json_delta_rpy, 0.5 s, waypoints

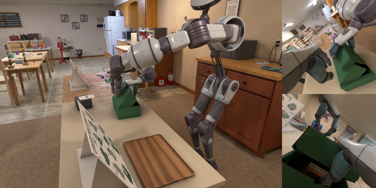R 765 -5 103, 44 -3 -90, 90 -8 44, 97, tips 22 0 153, 30 117 155, 6 117 155. L 851 90 184, 1 -12 -99, 3 99 -12, 24, tips 21 -35 153, 30 -80 154, 6 -80 154. Base. Camera 1126 1207 586, -35 -87 -35, -93 38 -2

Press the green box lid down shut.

{"right": {"position": {"x": 0.7, "y": -0.4, "z": -3.1}, "rotation": {"roll": 0.0, "pitch": 0.6, "yaw": 0.0}, "grip": 0.79, "thumb": {"thumb_x": -0.2, "thumb_y": -0.2, "thumb_z": 0.0}, "index": {"index_x": -1.0, "index_y": -3.0, "index_z": 0.0}, "middle": {"middle_x": 0.0, "middle_y": -3.0, "middle_z": 0.1}}, "left": {"position": {"x": -70.6, "y": 3.6, "z": 8.4}, "rotation": {"roll": 2.3, "pitch": 0.3, "yaw": 1.8}, "thumb": {"thumb_x": 0.0, "thumb_y": -0.1, "thumb_z": 0.0}, "index": {"index_x": 0.0, "index_y": -0.1, "index_z": 0.0}}, "base": {"forward": -0.1, "left": 0.0, "turn_left": 0.0}}
